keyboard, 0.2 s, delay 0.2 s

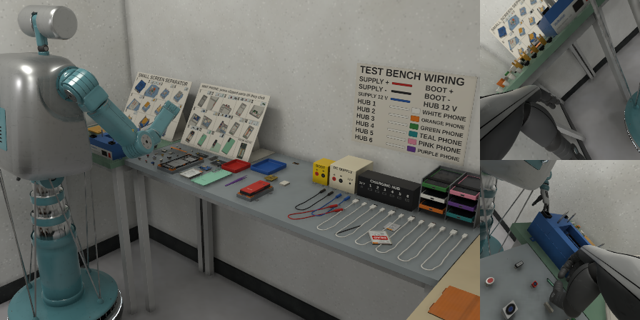R -412 717 2035, -7 100 4, -86 -8 50, 0, tips 17 36 106, 19 58 108, 6 43 74. L -939 823 2010, 0 100 0, -67 0 -75, 96, tips 15 12 123, 21 -106 124, 4 -106 125. Base. Camera 1543, 0 36 93, 100 1 0

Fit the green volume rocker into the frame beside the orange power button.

R> a5 f7 s1 e1
